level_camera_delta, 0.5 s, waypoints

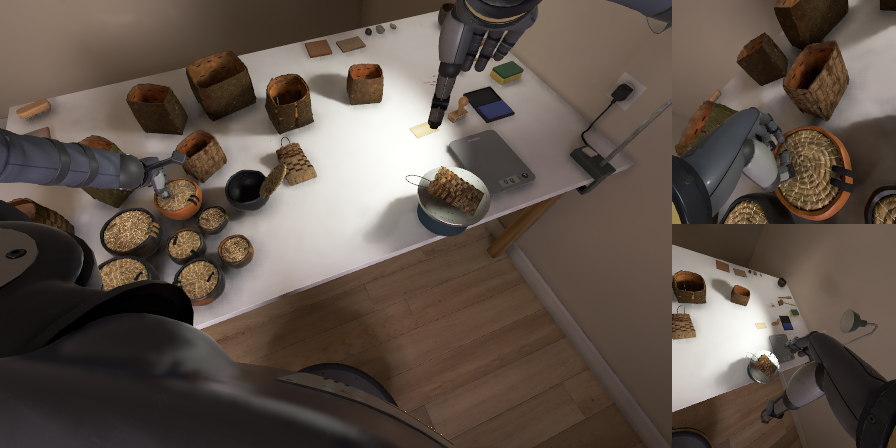R 136 252 339, 0 100 0, 40 0 92, 96, tips 15 -12 123, 21 106 124, 4 106 125, -13 107 122, -28 104 102. L -447 688 510, 0 100 1, 41 1 -91, 6, tips 17 -32 106, 18 -61 108, 6 -43 74, -10 -40 66, -22 -39 60. Camera 753, 0 86 50, 100 0 0

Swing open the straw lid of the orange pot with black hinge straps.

R500500501 L501502498499500500496t500500500i501509500m500500500r500499500l500500500
